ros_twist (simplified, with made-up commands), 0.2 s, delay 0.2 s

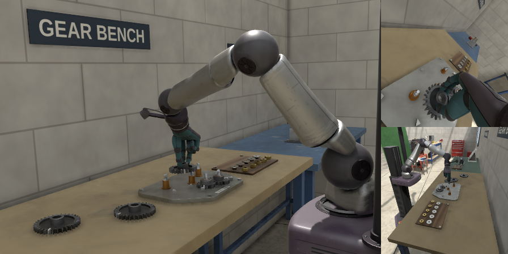R 576 -13 954, 0 0 -100, 31 -95 0, 28, tips 16 24 124, 24 67 126, 6 66 125, -10 43 56, -22 42 51. Base. Camera -191 924 1241, 61 -78 -14, -79 -61 -3

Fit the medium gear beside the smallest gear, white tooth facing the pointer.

twist: {linear: {x: 0.032, y: -0.136, z: -0.006}, angular: {x: 0.00, y: 0.00, z: -0.47}}
gripper: {position: 0.013}
thumb: {thumb_x: 0.000, thumb_y: 0.000, thumb_z: 0.000}
index: {index_x: 0.000, index_y: 0.000, index_z: 0.000}
middle: {middle_x: 0.000, middle_y: 0.000, middle_z: 0.000}
ring: {ring_x: 0.000, ring_y: 0.000, ring_z: 0.000}
little: {little_x: 0.000, little_y: 0.000, little_z: 0.000}
cmd_vel: {linear: {x: 0.000, y: 0.000}, angular: {z: 0.00}}
